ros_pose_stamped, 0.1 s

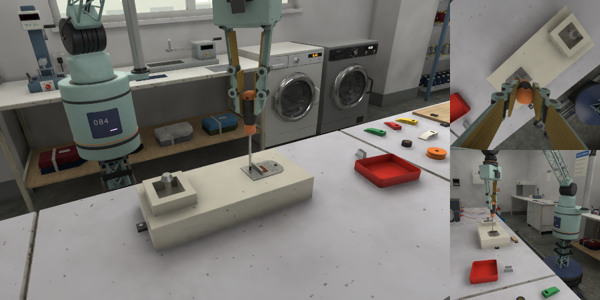R 880 291 250, 0 0 -100, -76 -64 0, 31. Camera 1455 -29 461, -82 36 -45, 43 90 -5
pose: {position: {x: 0.8796, y: 0.2912, z: 0.2497}, orientation: {x: -0.907, y: 0.421, z: 0.000, w: 0.001}}
gripper: {position: 0.0309}

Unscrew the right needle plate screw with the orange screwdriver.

pose: {position: {x: 0.8795, y: 0.2908, z: 0.2487}, orientation: {x: -0.968, y: 0.251, z: 0.001, w: 0.001}}
gripper: {position: 0.0013}
